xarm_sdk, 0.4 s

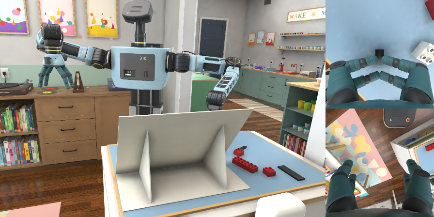R 426 -279 273, 0 0 -100, 0 100 0, 112, tips 19 -66 131, 19 66 131, -19 66 131, -19 -66 131. L 306 424 15, 0 0 -100, 100 8 0, 5, tips 19 10 109, 19 -11 109, -19 -6 108, -19 6 108. Base. Camera 1323 350 460, -95 -16 -27, -17 98 3
right.set_servo_cartesian([426.3, -279.2, 272.8, -180.0, -0.1, 180.0])
right.set_gripper_position(850)
right.move_thumb(18.6, -65.9, 131.2)
right.move_index(18.6, 65.7, 131.2)
right.move_middle(-18.6, 65.7, 131.2)
right.move_ring(-18.6, -65.7, 131.2)
left.set_servo_cartesian([306.2, 423.6, 15.2, -179.9, -0.1, 94.8])
left.set_gripper_position(41)
left.move_thumb(18.6, 10.4, 108.8)
left.move_index(18.6, -11.2, 109.0)
left.move_middle(-18.6, -6.5, 108.0)
left.move_ring(-18.6, 5.5, 108.1)
base.move(0.0, 0.0, 0.0)

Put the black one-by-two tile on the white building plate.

right.set_servo_cartesian([426.3, -279.3, 272.8, -180.0, -0.1, 180.0])
left.set_servo_cartesian([307.2, 423.1, 31.0, -179.9, -0.1, 94.8])
left.set_gripper_position(0)
left.move_thumb(18.6, 7.5, 106.8)
left.move_index(18.6, -6.3, 105.7)
left.move_middle(-18.6, -3.0, 106.1)
left.move_ring(-18.6, 2.1, 105.7)
